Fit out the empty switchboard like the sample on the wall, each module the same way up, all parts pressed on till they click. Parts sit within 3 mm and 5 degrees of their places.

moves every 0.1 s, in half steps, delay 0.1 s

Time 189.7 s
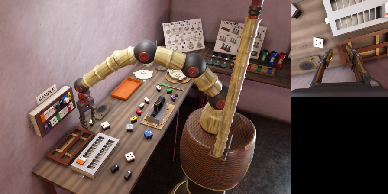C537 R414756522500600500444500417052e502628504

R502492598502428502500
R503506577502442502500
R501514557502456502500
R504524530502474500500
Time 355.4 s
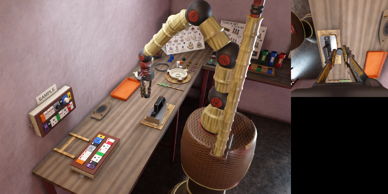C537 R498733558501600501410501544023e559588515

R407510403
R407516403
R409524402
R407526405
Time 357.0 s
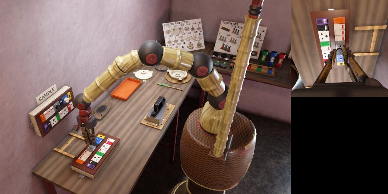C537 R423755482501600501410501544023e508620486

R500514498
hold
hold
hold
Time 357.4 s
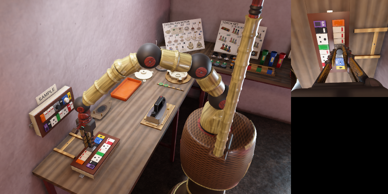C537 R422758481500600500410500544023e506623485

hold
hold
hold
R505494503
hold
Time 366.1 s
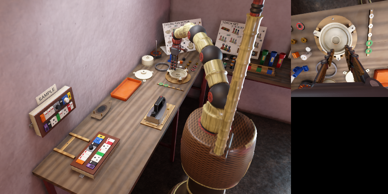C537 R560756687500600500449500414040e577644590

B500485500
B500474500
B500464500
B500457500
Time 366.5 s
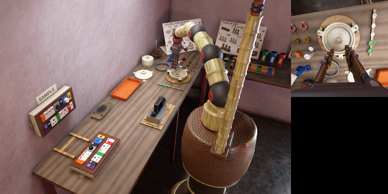C537 R563755691500600500449500414040e580645596

B501452500
R499492494 B501451500
B500452500
B500455500
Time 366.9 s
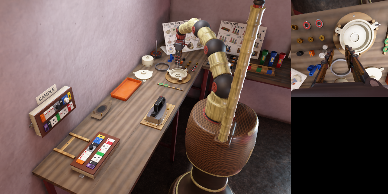C537 R572756710500600500449500414040e588644613

B500461500
B500470500
B500480500
hold
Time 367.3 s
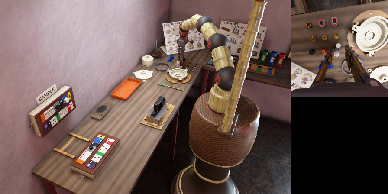C537 R579756725500600500449500414040e595644628

hold
hold
hold
hold
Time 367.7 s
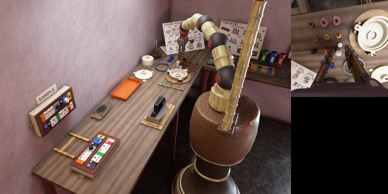C537 R579755726500600500449500414040e596643630

R500518498
R496534491500502500500
R496546489
R496548493500502500500
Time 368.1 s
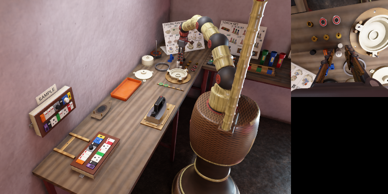C537 R579760726500600500449500414040e596646631

R499554496
R501556496
R502542498
R502526498
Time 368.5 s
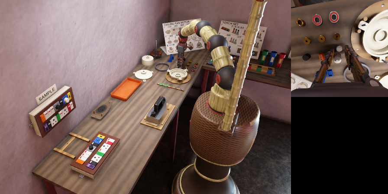C537 R579772726500600499448499415040e595654633

R501512496
R501506496
hold
hold
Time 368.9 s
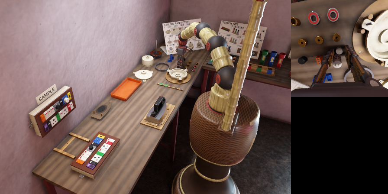C537 R579776726500600499448500415040e595657634

hold
R501494496502500500472
hold
hold
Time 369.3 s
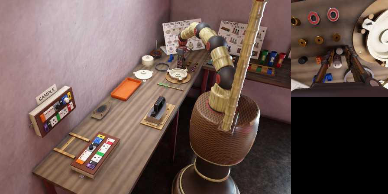C537 R579776725500600500448500415040e595656633

hold
hold
hold
hold
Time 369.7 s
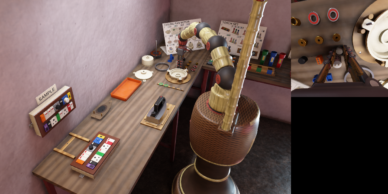C537 R579776725500600500448500415025e595656633

hold
hold
hold
hold
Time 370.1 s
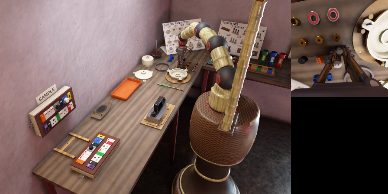C537 R579776725500600500448500415023e595656633

hold
hold
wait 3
R501496494
hold
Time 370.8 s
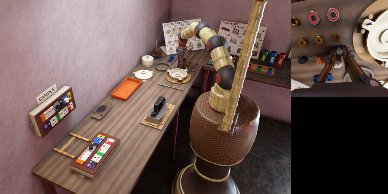C537 R579776725500600500448500415023e595656633

hold
hold
R502470498
R501442496
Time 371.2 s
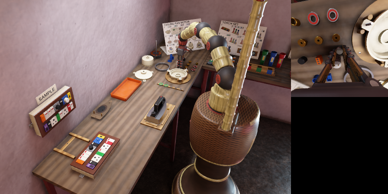C537 R579776725500600500448500415023e595656633

R499408494500502502500
R492398483
R475414458498506500500
R457448429498512498500
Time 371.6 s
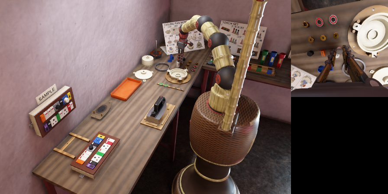C537 R577758723499600501447500415023e596644629

R442478408500518498500
R431490394500520500500
R430496388498520500500
R432494387498520500500
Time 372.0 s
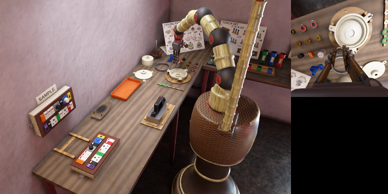C537 R564754703500600501436501423023e589628618

R432496387498520502500
R430496388498520502500
R430496388496520501500
R428496388498520500500
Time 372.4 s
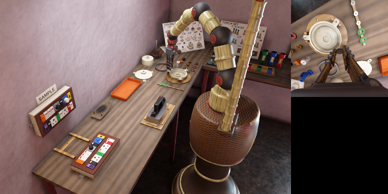C537 R549754679500600501425501434023e582616606

R428496388498520500500
R430494388498520500500
R431494390498520502500
R430496388498520502500
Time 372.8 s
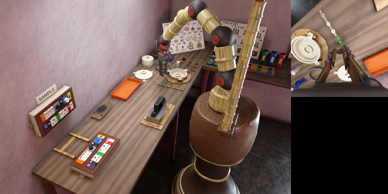C537 R533753656501600501416501446023e575610593

R428496388498520502500
R428496388498520500500
R429496390498520500500
R428494388498522502500
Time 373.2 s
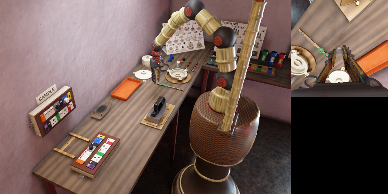C537 R516753629501600501408501461023e565605578

R428494388498522502500
R428494388498520502500
R428496388498520500500
R427496390498520500500
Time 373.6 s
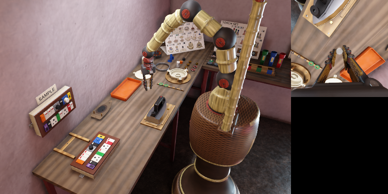C537 R503753608500600501403501474023e560603569

R427496390496520503500
R429496390496520503500
R429494390498520502500
R429494390498520502500
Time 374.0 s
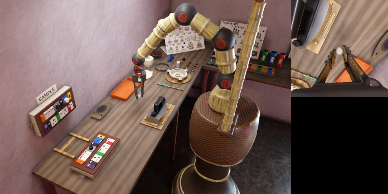C537 R487752584500600501401501489023e553603557

R429496390498520500500
R427496392498520500500
R427494392498520502500
R427494392496520503500
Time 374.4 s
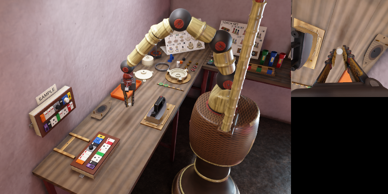C537 R471752560501600501400501504023e544606545

R429494390496520503500
R429494390498520502500
R429494390498520502500
R427494392498520502500
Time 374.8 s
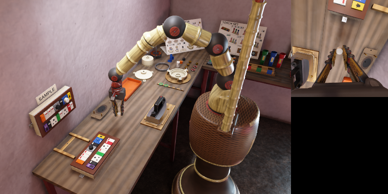C537 R456752536501600501402500519023e536611534

R427494392498520502500
R429494392498520502500
R431494394498520500500
R436496399498520500500
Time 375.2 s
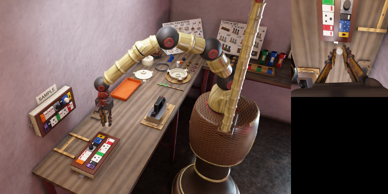C537 R440752513500600501406500534023e528619522

R449512419498516502500
R464528444498510502500
R482532473498506502500
R494524493
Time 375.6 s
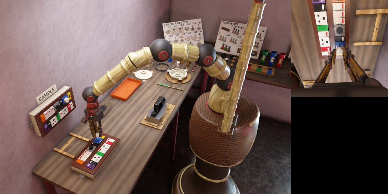C537 R430756497501600501410501543023e520630513

R503510504
hold
hold
hold
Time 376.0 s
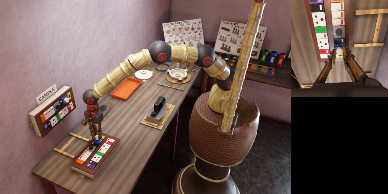C537 R430759497500600500410500544023e519632512

hold
hold
hold
R505496505
hold
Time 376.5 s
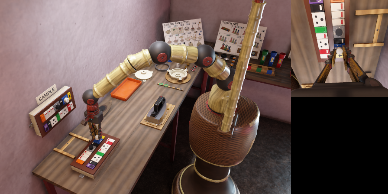C537 R429759497500600500410500544023e519632512

hold
hold
R500500502
R501502504
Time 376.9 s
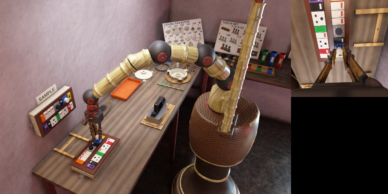C537 R430759497500600500410500544023e519632513

R503506504
R502508502
R504510501
R502510502
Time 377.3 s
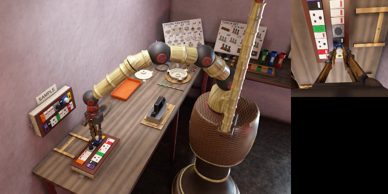C537 R429761498500600500410500544023e518634513

R504514501
R502520502
R502526502500500500500
R503532504
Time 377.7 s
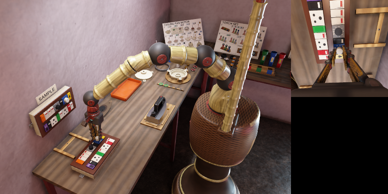C537 R429762497500600500410500544023e518635513

R503536504
R503538504
R505540503
hold
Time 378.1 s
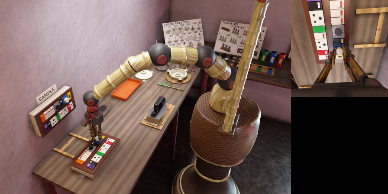C537 R429762497500600499410500544023e517637513

hold
R505528503
R505520503
R505528503
R505538503
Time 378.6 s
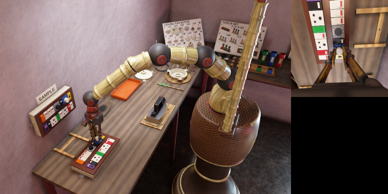C537 R429762497501600499410501544023e517636513

R505544503
R505546503
R505546503
hold
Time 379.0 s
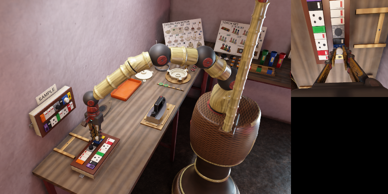C537 R429762497500600499410500544023e516638512

hold
R503526505
R503524505
R503512505
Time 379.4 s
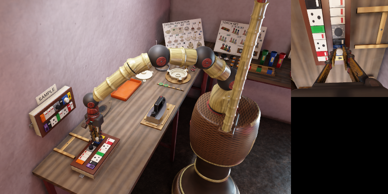C537 R429765497500600500410500544023e516638512

R505500505
R505496505
R505494505
hold
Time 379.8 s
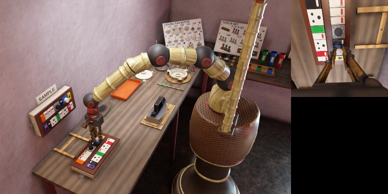C537 R429765497500600500410500544023e517637512

hold
hold
R503494504500500500511
hold
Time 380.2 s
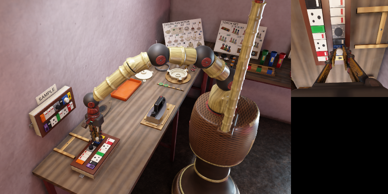C537 R429765497500600500410500544023e517636513

hold
hold
R503498504
hold
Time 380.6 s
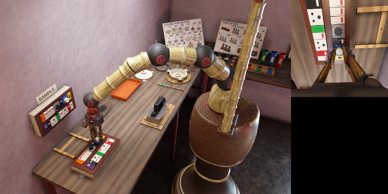C537 R429764498500600499410501544029e517636513

hold
hold
hold
hold
R502478502
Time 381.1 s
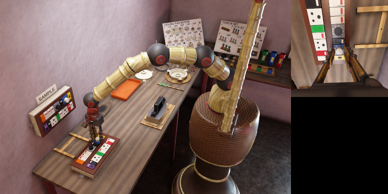C537 R429765498500600500410500544034e517636513

R502462500
R502464500500500502500
R504480499
hold
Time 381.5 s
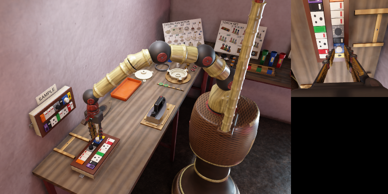C537 R429759497499600500410500544034e519633513

hold
R502496500
hold
hold
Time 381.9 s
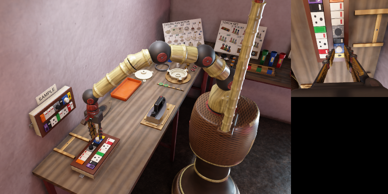C537 R429759497500600500410500544034e519633513

R504496501
hold
R504496501
hold
R504496501
hold
hold
R502496502500500500478
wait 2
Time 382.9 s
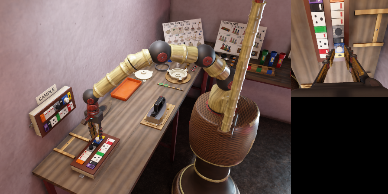C537 R429759497500600500410500544034e519632513

R504496499
hold
hold
hold
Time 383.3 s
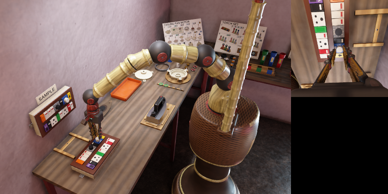C537 R429759497500600500410500544021e519632513

hold
hold
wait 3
R502500502
R502506502
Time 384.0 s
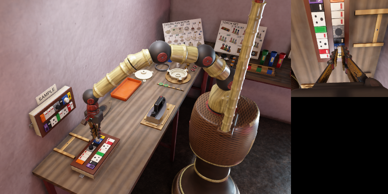C537 R429759497500600500410500544012e519632513

R502510502
R504512501
R504510501
R504516501
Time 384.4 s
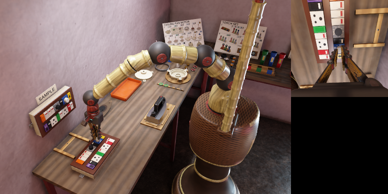C537 R429761497500600500410500544012e518634513

R504518501
R504522501
hold
hold
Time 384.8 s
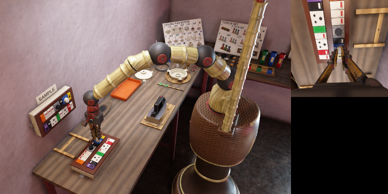C537 R429761497500600500410500544012e518635512

R504508501500500500504
R504496501
R504486501
R504478501
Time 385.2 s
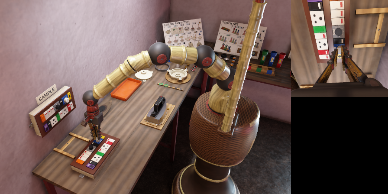C537 R429761497500600500410501544012e518635513

R504478501
hold
hold
hold
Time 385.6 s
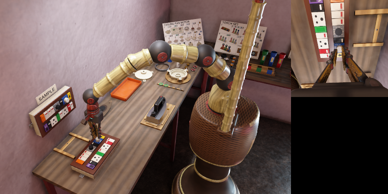C537 R429758497500600500410500544016e519632513

hold
hold
hold
R504474501
R504448497500500500540
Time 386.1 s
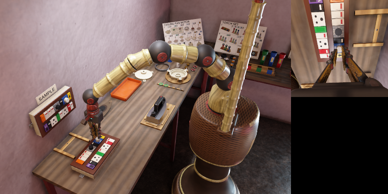C537 R429759497500600500410500544016e519632513

R502416481500500500540
R502402461500500500540
R501406433500500500540
R498420411500500500540
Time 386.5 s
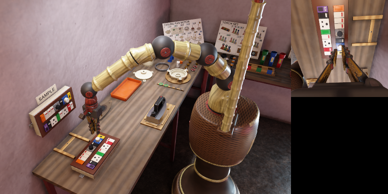C537 R429744493500600500410500544016e523625511

R498432400500500500540
R497438405500500500540
R500446418500500498540
R501454436500500500540
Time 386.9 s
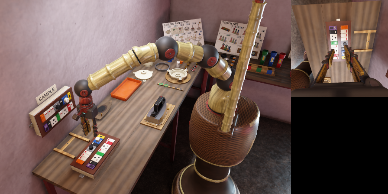C537 R428729473499600500410499544041e525623502

R502470459498500500540
R503480475498500500540
R504490491498500500540
R504494497500500500540
